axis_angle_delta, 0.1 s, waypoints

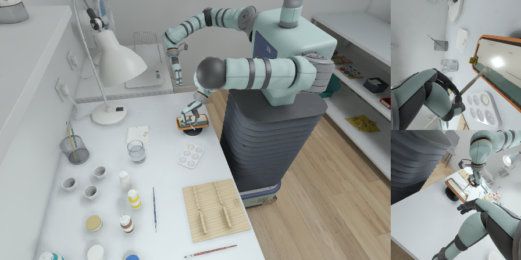R 416 -247 126, 0 0 -100, -1 100 0, 81, tips 13 -16 101, 18 94 102, 3 95 103. L 412 81 98, 0 58 -81, -100 -1 0, 0, tips 15 -30 91, 16 -45 91, 5 -38 54. Base. Camera 546 694 756, -17 -66 -73, -98 21 4

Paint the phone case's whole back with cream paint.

right position: 0.0 0.0 0.0; rotation: 0.74 -0.67 0.05 0.3; thumb: 0.0 0.0 0.0; index: 0.0 0.1 0.0; middle: 0.0 0.0 0.0
left position: -7.2 0.0 0.0; rotation: 0.73 0.48 0.48 0.2; gripper: 0.1; thumb: 0.0 -0.4 -0.1; index: 0.1 0.4 -0.3; middle: 0.0 0.0 0.0
base: 0.0 0.0 0.0
